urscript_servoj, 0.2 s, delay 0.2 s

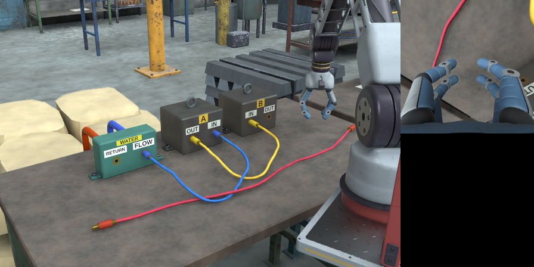R joints 55 42 98 0 40 -83, 584 -482 930, 0 0 -100, 89 46 0, 37, tips 18 -27 147, 18 26 146, -18 27 147, -18 -26 146. Torso joints 472. Camera 86 911 1490, 52 -75 -40, -82 -57 -1
servoj([0.9645, 0.7264, 1.7102, -0.0039, 0.7034, -1.4422])
rq_move(180)
set_thumb([0.018, -0.027, 0.147])
set_index([0.018, 0.026, 0.146])
set_middle([-0.018, 0.027, 0.147])
set_ring([-0.018, -0.026, 0.146])
set_torso([0.472])

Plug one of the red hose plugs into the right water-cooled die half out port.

servoj([1.1227, 0.8374, 1.5597, -0.0069, 0.7404, -1.1648])
set_thumb([0.019, -0.027, 0.147])
set_middle([-0.018, 0.026, 0.147])
